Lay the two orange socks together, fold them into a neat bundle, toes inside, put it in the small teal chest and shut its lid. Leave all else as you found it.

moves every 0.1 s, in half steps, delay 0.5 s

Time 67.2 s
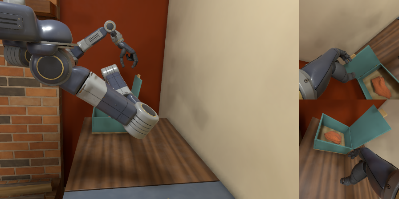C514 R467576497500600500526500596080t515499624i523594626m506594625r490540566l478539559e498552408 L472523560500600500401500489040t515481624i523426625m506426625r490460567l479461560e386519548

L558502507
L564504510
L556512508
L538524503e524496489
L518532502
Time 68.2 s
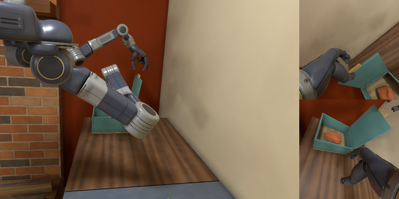C514 R467576497500600500526500596080t515499624i523594626m506594625r490540566l478539559e498552408 L488527563499600500401499489040t515481624i523426625m506426625r490460567l479461560e398514544

hold
hold
hold
L481498493499502496500t500495500i500505500m500505500
L465496490502504492500
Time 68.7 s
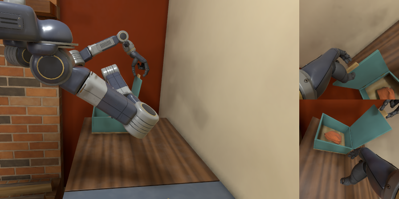C514 R467576497500600500526500596080t515499624i523594626m506594625r490540566l478539559e498552408 L489535563500600500401500489040t515481624i523426625m506426625r490460567l479461560e397520544

L455496489501504490500i500505500
L449498488501504490500i500501500m500501500r500499499
L438502486500504486500t500495499i500503499m500502499r500500498l500499498
L423506482501506480500t500494499i500504499m500503499r500500497l501500497e418560504
L412514479500508478500r500500497l501500497
L404522478500508478500t500497500m500502500r500500497l500500497
L406530478499508477500t500504501i500498501m500499501r500500502l500500502
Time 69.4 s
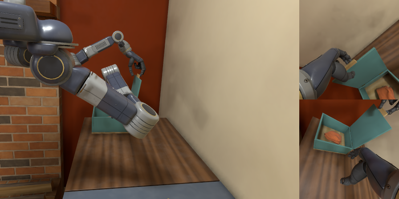C514 R467576497500600500526500596080t515499624i523594626m506594625r490540566l478539559e498552408 L483534562505600501401505491031t515476624i523430626m506430625r490460567l479461560e391525546

L409540479499508477500r500500502l500500502
L415550480499510477500r500499503l500501502
L418558482499510477500l500500502
L424564483499508477500e453586399
L431572483499508477500
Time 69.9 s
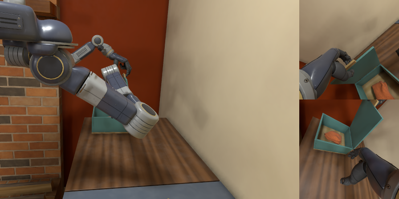C514 R467576497500600500526500596080t515499624i523594626m506594625r490540566l478539559e498552408 L463537557523597501403523497022t515470623i523434625m506433624r490460563l479461556e368543544

L438578486498510475500
L445584489498510475500
L453588490496510476500
L460590490497510478500
L470580491497508481500t499499500
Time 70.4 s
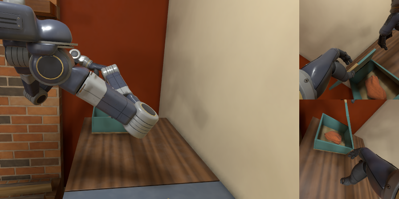C514 R467576497500600500526500596080t515499624i523594626m506594625r490540566l478539559e498552408 L440551552545589499411545503029t515475624i523432626m506432625r491459566l479461559e350570522

L479568494497506485500t499498500
L486556497498506487500
L491548497498506489500t500498500
L494536499499504491500t500498500
L496526498498502494500
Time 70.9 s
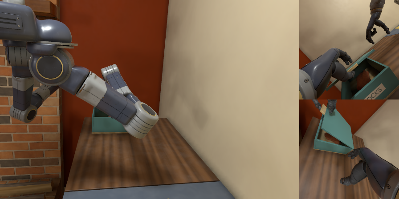C514 R467576497500600500526500596080t515499624i523594626m506594625r490540566l478539559e498552408 L427573549565576493425565509029t515476624i523432626m506432625r491459566l479461560e353584494

L498522497499502496500
L499520498499502496500
L499512498
Lt500500499
Lt500501500
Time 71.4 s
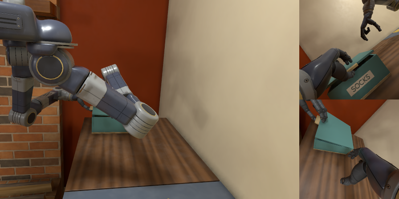C514 R467576497500600500526500596080t515499624i523594626m506594625r490540566l478539559e498552408 L423587549574567488434575511028t515475625i523432626m506432625r491459566l479461560e355586488

hold
L496498498t500505500i500496500m500496500
L479498494t500513500i500488500m500487500
L462492489501500502500t500520500i500480500m500480500
L459472489501498509500m500483500e493500490
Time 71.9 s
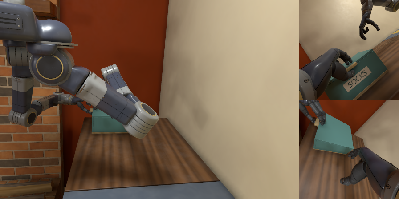C514 R467576497500600500526500596080t515499624i523594626m506594625r490540566l478539559e498552408 L423592549576564487437577511027t515474624i523432626m506432625r491459566l479461560e356586488

L467448491502494518500e489498495
L478426493504492524500m500497500
L488416493504492528500
L494426494502492525500
L495448496502494518500
L496472498
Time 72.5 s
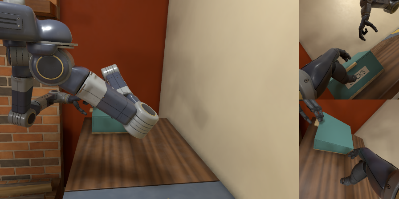C514 R467576497500600500526500596080t515499624i523594626m506594625r490540566l478539559e498552408 L417589547574566488435575511064t515492625i524413626m506414625r491459566l479461560e355586486

hold
L501498497500500500500
hold
hold
hold
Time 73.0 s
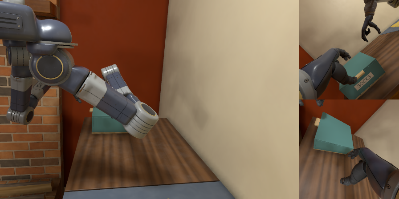C514 R467576497500600500526500596080t515499624i523594626m506594625r490540566l478539559e498552408 L413571547558581495419558507070t515495624i523411626m506411625r491459566l479461560e351584491

hold
hold
hold
hold
hold
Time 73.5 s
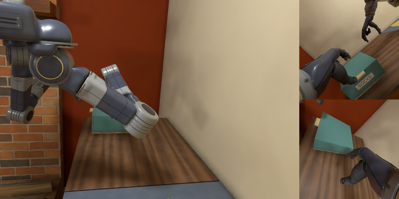C514 R467576497500600500526500596080t515499624i523594626m506594625r490540566l478539559e498552408 L413570547557582495418557507070t515495624i523411626m506411625r491459566l479461560e351584492

hold
hold
hold
hold
hold
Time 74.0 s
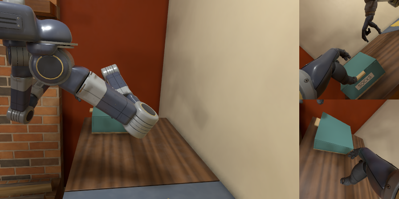C514 R467576497500600500526500596080t515499624i523594626m506594625r490540566l478539559e498552408 L413570547557582495418557507070t515495624i523411626m506411625r491459566l479461560e351584492

done
